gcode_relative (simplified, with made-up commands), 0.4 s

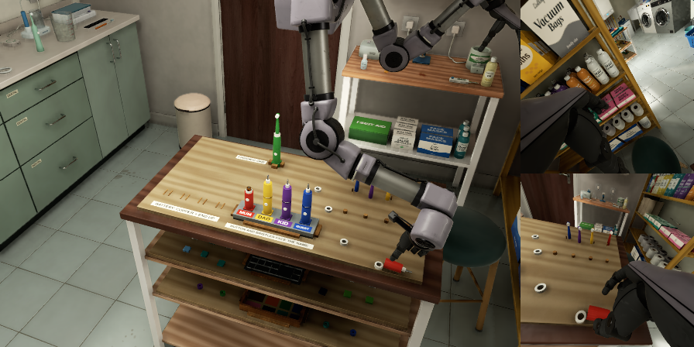R 339 -317 89, -36 3 -93, 33 94 -9, 26, tips 15 18 124, 23 74 126, 5 43 74, -11 40 66, -27 38 59. L 521 277 461, 0 0 -100, -100 0 0, 96, tips 15 12 123, 26 -105 124, 5 -106 125, -16 -106 122, -40 -102 103. Base. Camera 287 -1251 953, -28 77 -58, 94 35 0

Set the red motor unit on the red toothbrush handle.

T1 G91 G1 X-0.3 Y-0.4 Z-0.5 A0.0 B0.0 C0.5 S26.0
M100 (base) -0.8 1.2 0.0
